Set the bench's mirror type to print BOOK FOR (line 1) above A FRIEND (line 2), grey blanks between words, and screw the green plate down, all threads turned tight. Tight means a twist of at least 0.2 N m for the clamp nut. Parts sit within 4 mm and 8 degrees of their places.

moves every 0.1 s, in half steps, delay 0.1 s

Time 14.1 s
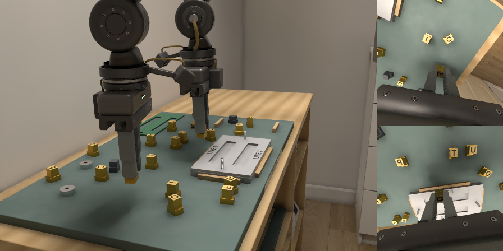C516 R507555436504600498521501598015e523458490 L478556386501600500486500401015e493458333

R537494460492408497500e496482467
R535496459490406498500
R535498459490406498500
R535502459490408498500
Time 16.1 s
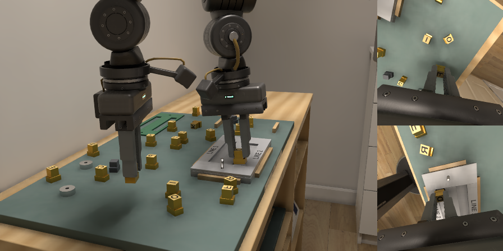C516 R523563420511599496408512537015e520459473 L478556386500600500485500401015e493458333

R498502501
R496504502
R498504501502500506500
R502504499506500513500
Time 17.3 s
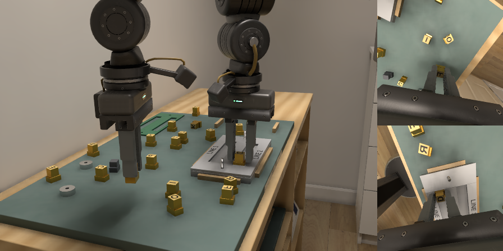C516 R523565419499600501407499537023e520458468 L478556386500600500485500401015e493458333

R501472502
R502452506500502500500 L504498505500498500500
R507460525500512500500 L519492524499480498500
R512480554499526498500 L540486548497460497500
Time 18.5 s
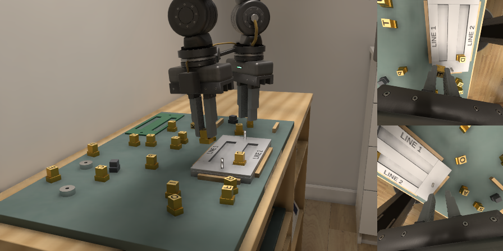C516 R534557467500600500461500592023e538451516 L511554427510599495587489451015e500461374

R524508607500552500500e585538616 L526506530497472499500
R524512605500552500500e593550610 L508502508
R520514587502544499500e580542583 L500504500
R517512565502532499500 L499508498
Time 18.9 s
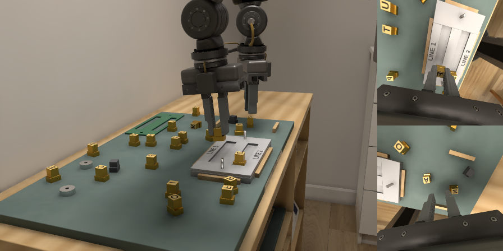C516 R538559487500600500494500600023e552458535 L514555431511599495592488463015e501463378

R510508533502516499500
R502502510
hold
hold
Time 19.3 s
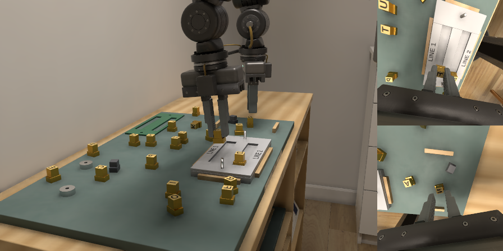C516 R540560493500600500505500600023e561462542 L514556431511599495592488462015e501464378

R500508500 L503512501
R500516500 L503524503500498500500
R500518500 L503528503
R497514499 L500524500
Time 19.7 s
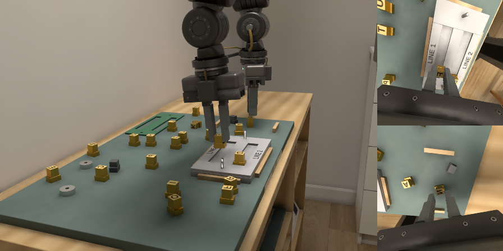C516 R540563493500600500505500600023e560464542 L515561432511599495592488463015e501467379

R499512498 L499516498
R501512497 L500510500
R500510500 L498506501
R500508500 L496504502501500502500
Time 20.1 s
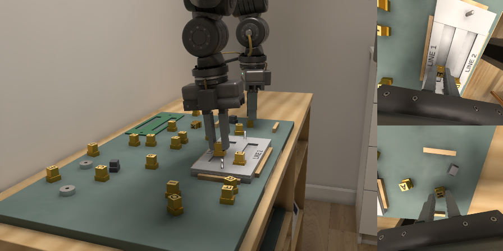C516 R540566493500600500505500600023e559466542 L514563432511599495592488463015e501469379

R500508500 L498504501502500506500
R499506498 L502504499506500513500
R499504498 L502504499506500515500
R500504500 L502502499506500513500
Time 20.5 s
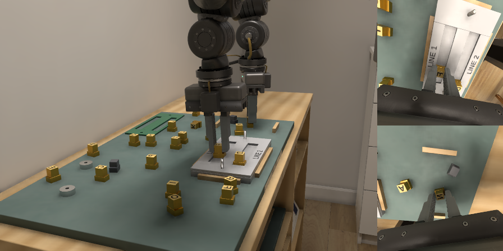C516 R540567493500600500505500600023e559467541 L515564432505600498593495463015e501469379

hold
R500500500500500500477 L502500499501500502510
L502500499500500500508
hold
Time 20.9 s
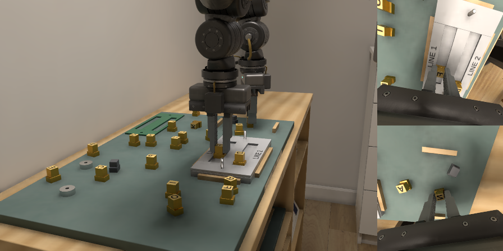C516 R540567493501600500505500600016e559467541 L515565432500600500593500463022e501469378

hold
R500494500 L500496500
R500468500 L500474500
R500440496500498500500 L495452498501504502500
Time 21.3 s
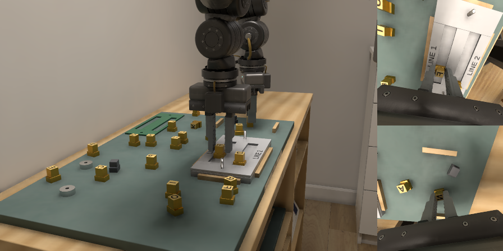C516 R540566493501600500505500600015e559467541 L515564432500600500593500463023e501469378

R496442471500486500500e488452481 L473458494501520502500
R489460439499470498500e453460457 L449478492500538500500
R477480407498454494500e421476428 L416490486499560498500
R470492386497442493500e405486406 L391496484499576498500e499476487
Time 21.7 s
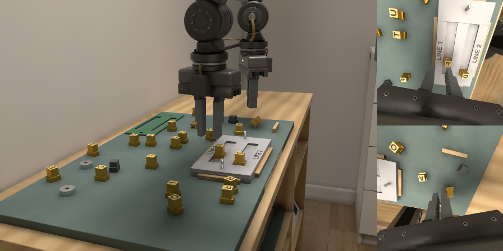C516 R538555484501600500489500599000e556458537 L507556431500600500583500444023e501462375

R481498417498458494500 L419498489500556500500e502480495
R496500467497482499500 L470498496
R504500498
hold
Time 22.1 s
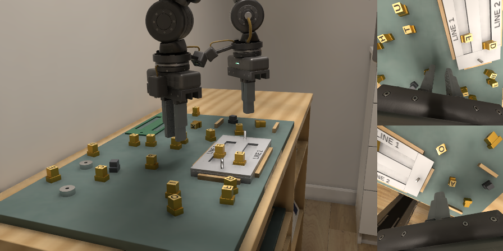C516 R535555470504600499464502593000e542456524 L494556429500600500561500421023e500458374

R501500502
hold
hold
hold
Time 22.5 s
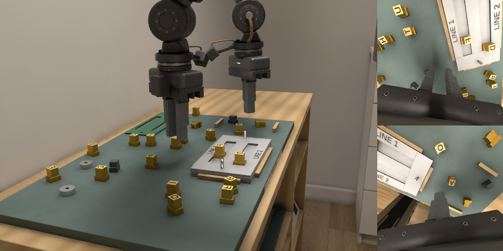C516 R535555470504600498465503593000e542456524 L493556429500600500562500421023e501458374

hold
R512494523501510502500
R523490549501524502528
R535496572502534504500
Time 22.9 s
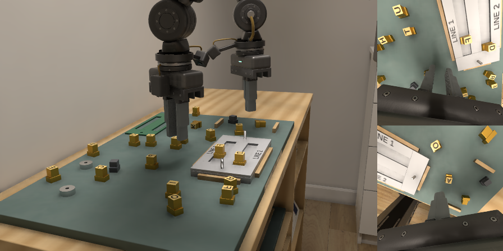C516 R537554475503600498473502596000e547456529 L494556429500600500562500421023e501459374

R543504588503540503500
R539514579503538503500
R530518559502528504500e558516543
R515514530501516502500e534508524
